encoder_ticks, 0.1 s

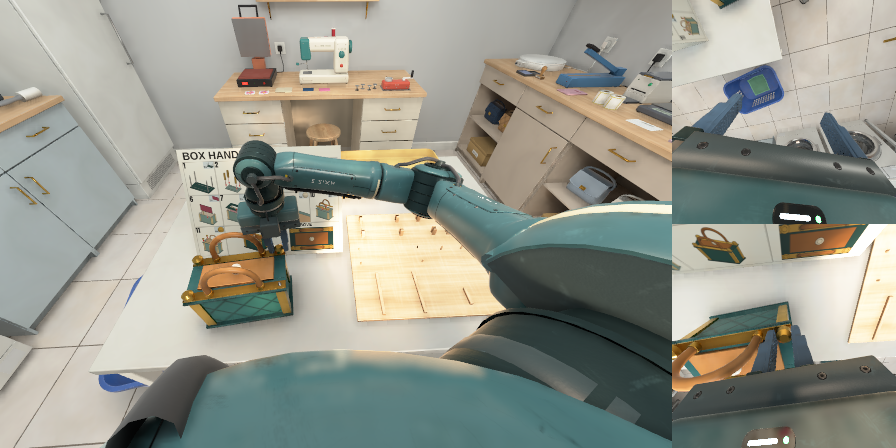R joints 66 27 -69 96 -111 101 81, 462 -93 153, 0 0 -100, -30 -95 0, 21. L joints 131 54 -113 79 -69 105 -120, 475 377 426, 0 0 -100, -61 79 0, 110. Torso joints 468. Base. Head -29 46. Camera 100 -39 577, 61 -34 -72, -49 -87 0
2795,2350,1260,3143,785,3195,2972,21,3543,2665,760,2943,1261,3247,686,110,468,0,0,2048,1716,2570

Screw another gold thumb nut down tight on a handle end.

2792,2349,1263,3143,787,3195,3308,0,3544,2664,760,2941,1261,3249,685,110,466,0,0,2048,1717,2570
